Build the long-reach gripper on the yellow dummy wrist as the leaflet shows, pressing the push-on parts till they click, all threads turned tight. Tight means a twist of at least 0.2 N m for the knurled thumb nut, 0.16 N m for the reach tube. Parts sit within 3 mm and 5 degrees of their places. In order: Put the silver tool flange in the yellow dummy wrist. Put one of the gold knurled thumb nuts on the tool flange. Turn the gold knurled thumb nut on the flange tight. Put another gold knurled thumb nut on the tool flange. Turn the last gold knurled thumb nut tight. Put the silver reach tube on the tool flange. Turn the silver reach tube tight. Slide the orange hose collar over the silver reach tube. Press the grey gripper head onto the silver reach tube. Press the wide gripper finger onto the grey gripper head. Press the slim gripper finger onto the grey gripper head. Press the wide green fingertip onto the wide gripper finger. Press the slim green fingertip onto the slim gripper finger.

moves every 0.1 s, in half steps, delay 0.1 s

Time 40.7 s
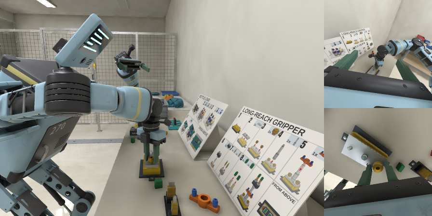C512 R492589419501600499590499457036e448516358 L474498474552528419416497445110e451540570

R500500502498394500500
R498502500498394502500
R500500500498394502500e500508498
R500500500500396500500
R500500500500394500500
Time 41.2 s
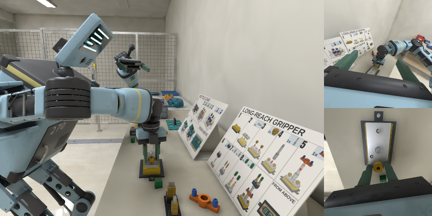C512 R492589420501600498590500543036e448518357 L474498474552528419416497445110e451540570

R500500498498394502500e500508498
R500500500498394502500
R500500500500394502500
R500500500500394500500e500502500
R500500500500394500500
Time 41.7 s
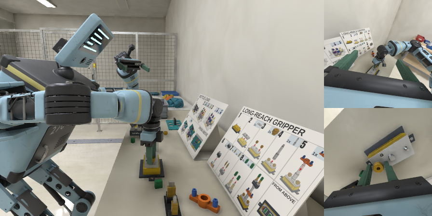C512 R492589419500600499505501600036e449521357 L474498474552527419416497445110e451540570

R498500500498410500500
R500500500498432500500
R500502500500460500500
R500500500500484500500
hold
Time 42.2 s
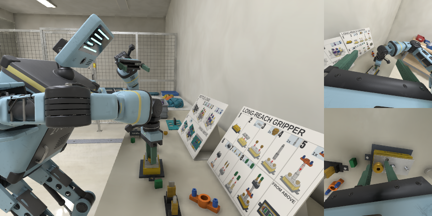C512 R492589419501600499454502589036e449522356 L474498474552527419416497445110e451540570

R500500500500500500464
hold
hold
hold
hold
R502500498500516500500
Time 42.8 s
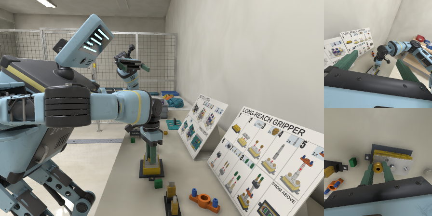C512 R492589420501600499453502588026e449522356 L474498474552527419416497445110e451540570

R502500498500538500500
R502500498500566500500
R502500498500590500500e498486502
R502500498500604500500
R502500498502608498500
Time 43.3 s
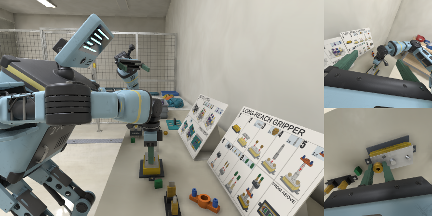C512 R492589420500600498515502599026e449520357 L474498474552527419416497445110e451540570

R502500498502608498500
R503500496500606498500e500492502
R503500496500606498500
R501500496500608498500e499486504
R501500496500608498500
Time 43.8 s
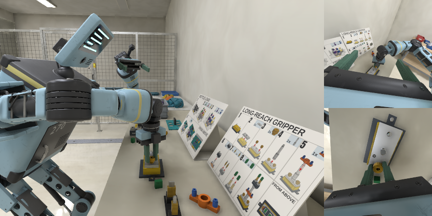C512 R492589420500600498586501552026e449519357 L474498474552527419416497445110e451540570

R501500496500608498500
R501500496500608498500
R499500496500608498500e498486502
R499500496500608498500
R499500496500608498500
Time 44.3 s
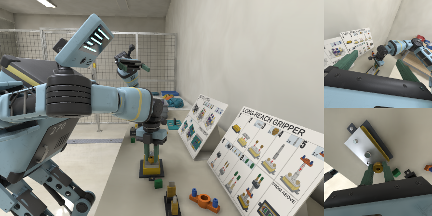C512 R492589420500600499590499457026e449516358 L474498474552527419416497445110e451540570

R499500496500608498500e496482501
R499500496500608500500
R496500497500608500500
R496500497500606500500
R496498497500606500500e499482508
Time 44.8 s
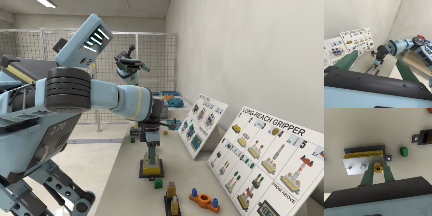C512 R492589420501600499514498401026e448513359 L474498474552527419416497445110e451540570

R496498499502608500500
R496498499502608500500
R498498500502608500500e497480508
R498498502502608500500
R498498502502606500500
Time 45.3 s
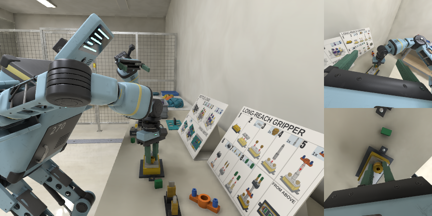C512 R492589419501600498425499433026e448509361 L474498474552528419416497445110e451540570

R498498502502606498500
R500498502502606498500e496478511
R500498502502590498500
R500498502502568498500
R500498502502540498500
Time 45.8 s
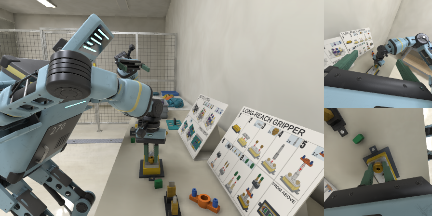C512 R492590419500600498402500522026e447504364 L474498474552528419416497445110e451540570

R502498502500516498500
hold
hold
R502498502500500498510
hold
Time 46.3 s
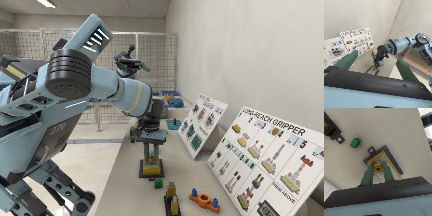C512 R492589419500600498404501530033e447503364 L474498474552528419416497445110e451540570

hold
hold
R500500500500494500500
R500500500500474500500
R500500500500448500500
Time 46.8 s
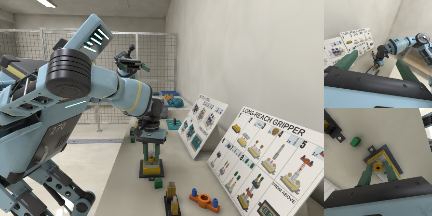C512 R492589420501600498402501522036e447504364 L474498474552527419416497445110e451540570

R498502498498422502500
R500502498498404502500
R500500500498396500500e501512492
R500500500500394500500
R500500500500394500500
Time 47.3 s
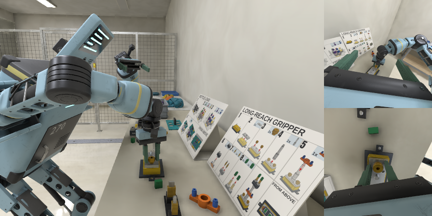C512 R492589420501600498414500448036e448507362 L474498474552527419416497445110e451540570

R500502498498394500500
R500500500498394500500
R500500500498394502500e499508494
R500500500500394502500
R500500500500394500500
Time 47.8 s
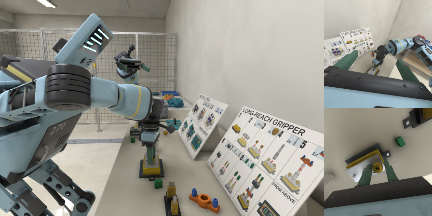C512 R492589419501600498495498400036e448511360 L474498474552527419416497445110e451540570

R500502500498394500500
R500500500498394500500e501510496
R500500500500394500500
R500500500500394502500
R500502498498394502500e501512496
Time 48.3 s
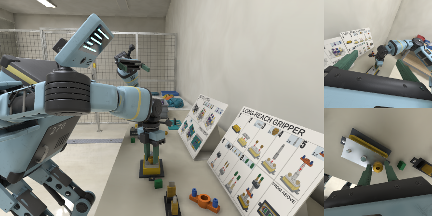C512 R492589420501600499581499441036e448515358 L474498474552527419416497445110e451540570

R500500500498394500500
R498500500500394500500
R500500500500394502500e500506498
R500500500500394502500
R500500500498394500500
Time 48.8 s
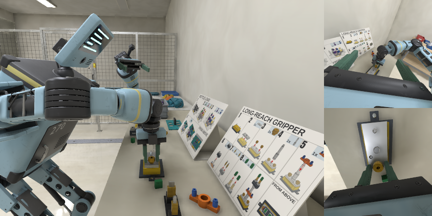C512 R492589419500600499594500534036e448518357 L474498474552527419416497445110e451540570

R498502500498394500500
R500500500500394500500e502508500
R500500500500394502500
R500500500498394502500
R500500500498394500500e500504500
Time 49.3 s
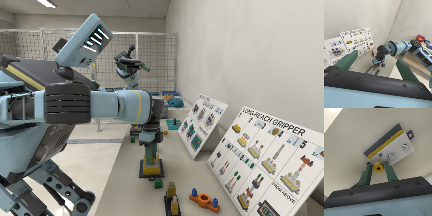C512 R492589420500600499524501597036e449520357 L474498474552527419416497445110e451540570

R500500500500400500500
R500500498500420502500
R500500498500446502500
R502500500500472500500
hold
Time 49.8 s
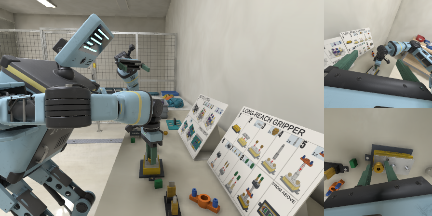C512 R492589419500600499454501589036e449522356 L474498474552528419416497445110e451540570

hold
R498500500500502500464
hold
R500500500
hold
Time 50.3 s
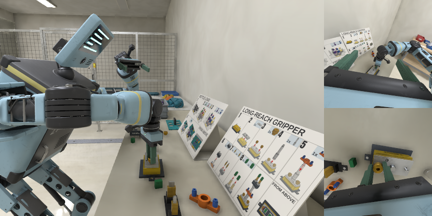C512 R492589420500600499453501588026e449522356 L474498474552527419416497445110e451540570

R502500498498506500500
R500500498500526500500
R500500498500550500500e500492500
R502500498500578500500
R502500498500598498500
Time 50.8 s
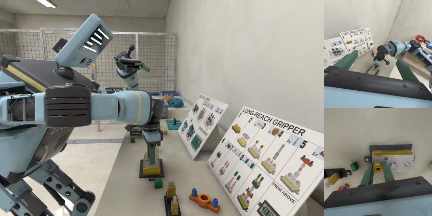C512 R492589420500600499477501597026e449522356 L474498474552527419416497445110e451540570

R502500498500606498500e500492502
R502500498500608498500
R503500496500608498500e498486502
R503500496500608498500
R501500496500608498500
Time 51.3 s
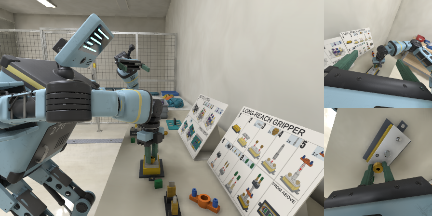C512 R492590420500600498574501567026e449519357 L474498474552528419416497445110e451540570

R501500496500608498500
R501498496500608498500e496484499
R501498496500608498500
R501498496500608498500
R499498496500608498500
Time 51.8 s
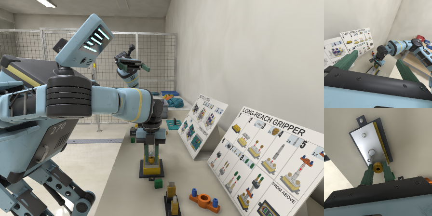C512 R492590420500600499599500485026e449517358 L474498474552527419416497445110e451540570

R499498496500608498500e498486502
R499498496500608498500
R499498496500608500500
R498498498500608500500e497480506
R496498497500608500500
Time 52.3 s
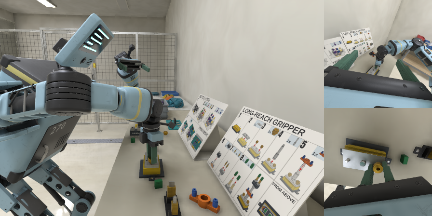C512 R492590420501600499533498406026e448514359 L474498474552527419416497445110e451540570

R496498497500608500500
R496498497500606500500
R498498500502606500500
R498498500502608500500e498480510
R498498500502608498500
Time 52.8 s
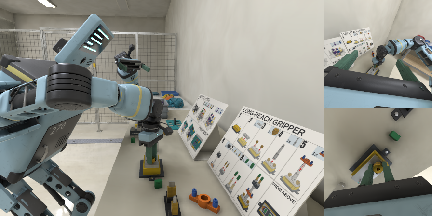C512 R492590419500600498448499414026e448511360 L474498474552527419416497445110e451540570

R498498502502608498500
R498498502502606498500
R498498502502606498500
R500498502502600498500
R500498502502580498500e498480512
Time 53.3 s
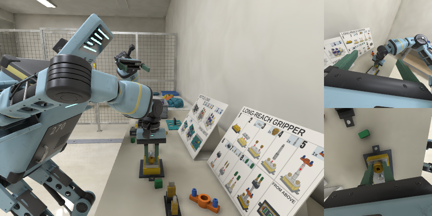C512 R492590419500600498400500496026e448506363 L474498474552528419416497445110e451540570

R500498502502554498500
R500498502500528498500
hold
hold
R502498502500500500510
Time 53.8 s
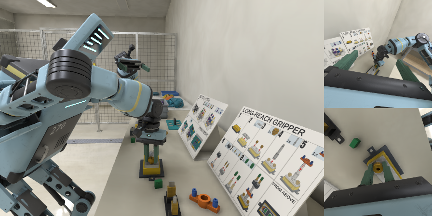C512 R492590419500600498405501530026e447504364 L474498474552528419416497445110e451540570

hold
hold
hold
R500500500500498500500
R498500500500484500500
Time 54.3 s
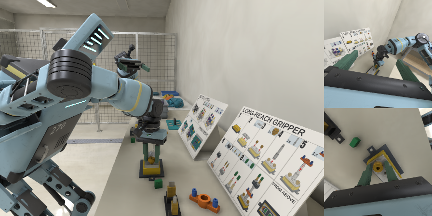C512 R492590420500600498404501529036e447504365 L474498474552527419416497445110e451540570

R498500500500462500500
R500500498500434500500
R502500498498410500500
R500500500498398500500
R500502500498396500500
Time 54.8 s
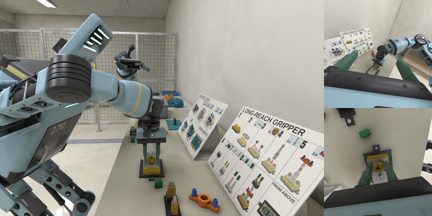C512 R492590419500600498403500475036e448506363 L474498474552527419416497445110e451540570

R500502500500394500500e501514492
R500500500500394500500
R500500498498394500500
R500500498498394500500
R500500500498394502500
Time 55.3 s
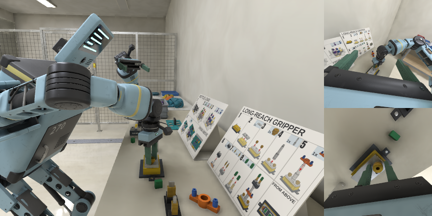C512 R492590419501600498467498406036e448511360 L474498474552527419416497445110e451540570

R500500500498394502500e501510496
R500502500500394500500
R500500500500394500500
R500500500498394500500e501510496
R500500500498394502500
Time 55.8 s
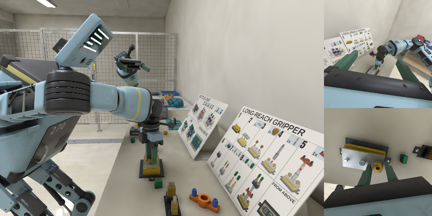C512 R492590419501600498567498426036e448515358 L474498474552528419416497445110e451540570

R500500500500394502500
R500500500500394502500e501512496
R500500500500394500500
R500500500500394500500e500506498
R498500500498394500500
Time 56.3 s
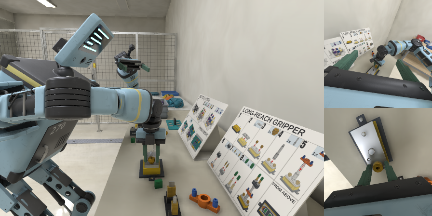C512 R492590419501600499599500515036e448518357 L474498474552527419416497445110e451540570

R500500500498394500500
R500500500500394502500
R500502500500394502500e500508498
R500502500498394500500
R500500500498394500500
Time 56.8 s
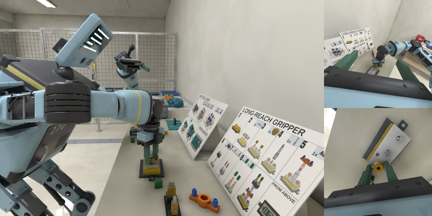C512 R492590419500600499551501586036e449520357 L474498474552527419416497445110e451540570

R500500500500394502500e501508496
R500500498500396502500
R500500500498410500500
R500500500498432500500
R500500500500458500500e500496500
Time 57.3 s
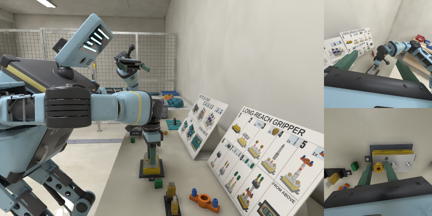C512 R492590420501600498460502592036e449523356 L474498474552527419416497445110e451540570

hold
hold
R500500500500500500464
hold
hold
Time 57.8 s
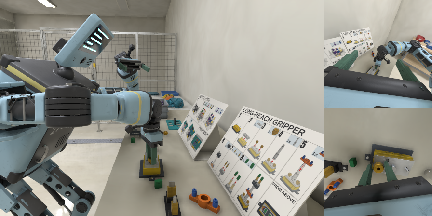C512 R492590420500600499453501588028e449522356 L474498474552527419416497445110e451540570

hold
R500500498500502500500
R500500498500518500500
R500500498500538500500
R500500498500566500500
R500500498500592500500
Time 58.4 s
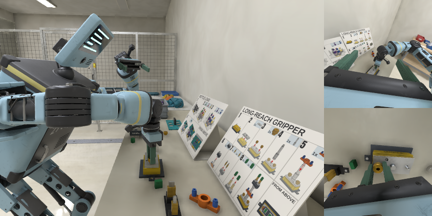C512 R492590420500600499470501595026e449522356 L474498474552527419416497445110e451540570

R500500498500604500500e498488502
R500500498500608498500
R500500498500610498500
R501500496502610498500
R501498496502608498500e498490500
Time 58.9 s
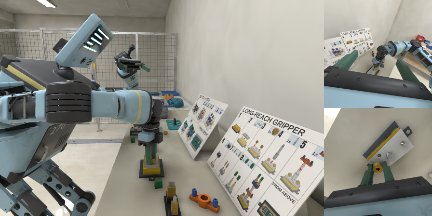C512 R492590420500600498553501585026e449520357 L474498474552527419416497445110e451540570

R501498496500608498500
R501498496500610498500
R501498496500610498500e498486502
R501498496500610498500
R499498496500608498500
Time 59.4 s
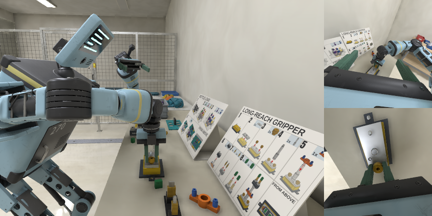C512 R492590420500600499600500503026e449518358 L474498474552527419416497445110e451540570

R499498496500608498500
R499498496500610500500e497482504
R499498496500610500500
R498498498500608500500
R498498498500608500500
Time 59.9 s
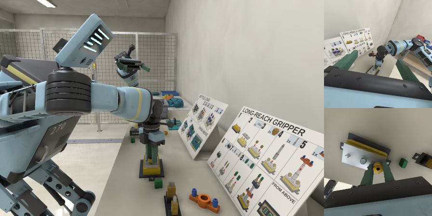C512 R492590420501600499557499418026e448515359 L474498474552527419416497445110e451540570

R498498498500610500500
R498498498500610500500e495480503
R498498500502608498500
R498498500502608498500
R498498500502608500500
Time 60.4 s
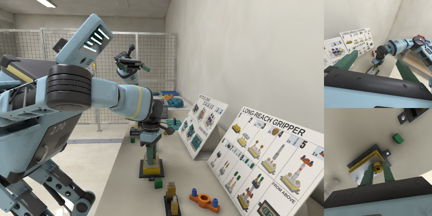C512 R492590419501600498453499412026e448511360 L474498474552527419416497445110e451540570

R498498500502594500500e499484508
R498498500500572500500
R500498500500550500500
R500498500500532500500
R500498500500522500500
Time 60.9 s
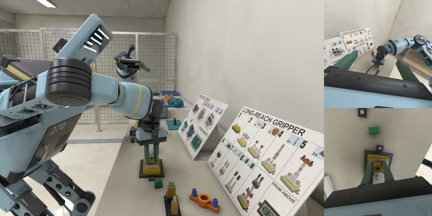C512 R492590419500600498409499458025e448508362 L474498474552527419416497445110e451540570

R500498500500520500500
R500498500500518500500
hold
hold
hold
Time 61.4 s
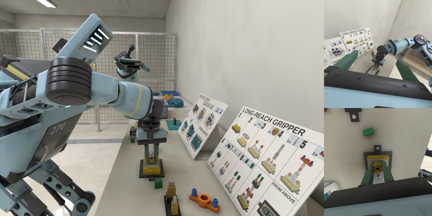C512 R492590419500600498404499472025e448508362 L474498474552527419416497445110e451540570

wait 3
R500496500
hold
hold
R500496500500512500500
R500496500500522500500
R500496500500528498500
R500496500500530498500
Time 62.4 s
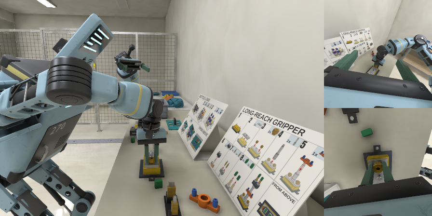C512 R492590419500600498402499478025e448507362 L474498474552528419416497445110e451540570

R500496502500528500500
R500496502500526500500
R500496502502524500500
R500498500502522500500
R500498500500516500500
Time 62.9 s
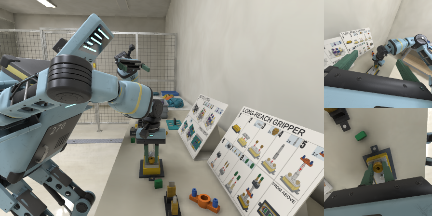C512 R492590419499600498400500502026e448507363 L474498474552528419416497445110e451540570

hold
hold
R500498500500502500510
hold
hold
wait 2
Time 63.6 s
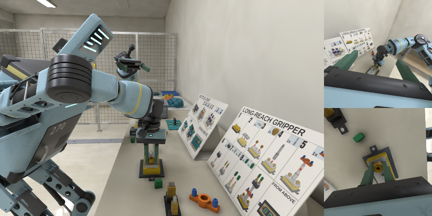C512 R492590419499600498400500507027e448506363 L474498474552527419416497445110e451540570

hold
R498500500500498500500
R498500500500478500500e498496500
R500500500500454500500
R500500500500428500500
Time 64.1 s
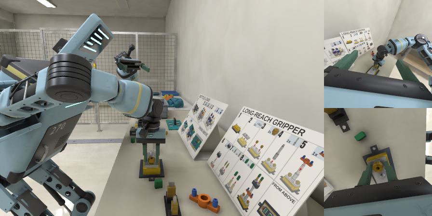C512 R492589420500600498400500490036e448506363 L474498474552527419416497445110e451540570

R500502498500406500500
R500502498500396500500
R500502500498394500500e503516494
R500500500498394500500
R500500500500394502500
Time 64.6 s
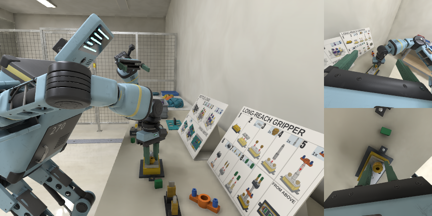C512 R492590419500600498440499420036e448510361 L474498474552527419416497445110e451540570

R500500500500394502500e499512492
R500500500500394500500
R498500500500394500500
R498500500500398500500e502510498
R500500500500416500500
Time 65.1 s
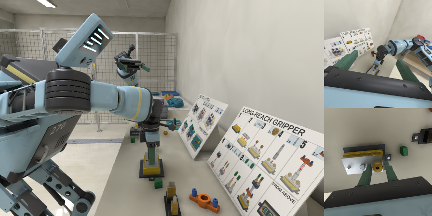C512 R492590419500600498533498406036e448514359 L474498474552527419416497445110e451540570

R502500500500440500500
R500500500500468500500
R500500500500488500500
hold
R500500500500500500464
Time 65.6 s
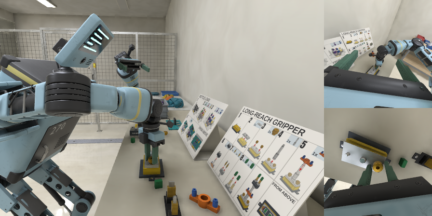C512 R492590419500600498566499425036e448515358 L474498474552527419416497445110e451540570

hold
hold
hold
R500500500500504500500
R500500500500520500500
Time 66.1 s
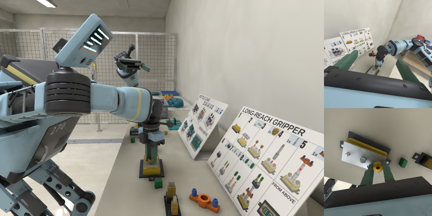C512 R492590419500600499565499424026e448515358 L474498474552527419416497445110e451540570

R500500500500542500500
R500500500500568500500
R502500500500588500500e499486506
R502500498500594498500
R500500498498594498500
